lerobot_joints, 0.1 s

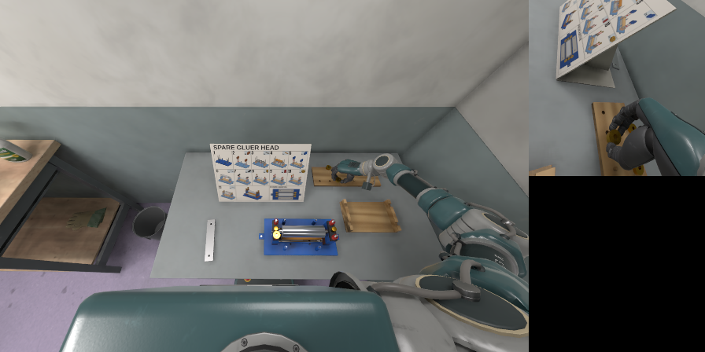R joints 34 56 -58 63 111 -42 -73, 522 -352 74, 1 0 -100, 63 78 0, 17, tips 15 31 123, 24 63 125, 6 62 124, -10 42 56, -22 42 51. Torso joints 891. Base. Head 0 60. Camera 121 -6 796, 50 0 -86, 0 -100 0
{"j1.pos": 33.9, "j2.pos": 55.7, "j3.pos": -57.9, "j4.pos": 63.1, "j5.pos": 111.5, "j6.pos": -42.5, "j7.pos": -73.4, "grip.pos": 17, "thumb_x.pos": 14.8, "thumb_y.pos": 30.9, "thumb_z.pos": 123.5, "index_x.pos": 24.0, "index_y.pos": 62.8, "index_z.pos": 124.7, "middle_x.pos": 5.7, "middle_y.pos": 62.5, "middle_z.pos": 124.3, "ring_x.pos": -10.3, "ring_y.pos": 42.5, "ring_z.pos": 56.0, "little_x.pos": -21.6, "little_y.pos": 41.5, "little_z.pos": 51.4, "t1.pos": 891.0, "forward.pos": 0.0, "left.pos": 0.0, "turn_left.pos": 0.0, "pan.pos": -0.1, "tilt.pos": 59.6}

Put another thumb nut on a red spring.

{"j1.pos": 32.8, "j2.pos": 60.3, "j3.pos": -59.4, "j4.pos": 76.0, "j5.pos": 107.7, "j6.pos": -41.9, "j7.pos": -68.7, "grip.pos": 2, "thumb_x.pos": 17.0, "thumb_y.pos": 51.4, "thumb_z.pos": 116.5, "index_x.pos": 22.1, "index_y.pos": 51.7, "index_z.pos": 121.7, "middle_x.pos": 5.7, "middle_y.pos": 52.5, "middle_z.pos": 120.3, "ring_x.pos": -10.6, "ring_y.pos": 42.8, "ring_z.pos": 55.8, "little_x.pos": -21.2, "little_y.pos": 41.5, "little_z.pos": 51.4, "t1.pos": 890.9, "forward.pos": -0.1, "left.pos": 0.0, "turn_left.pos": 0.0, "pan.pos": -0.1, "tilt.pos": 59.6}
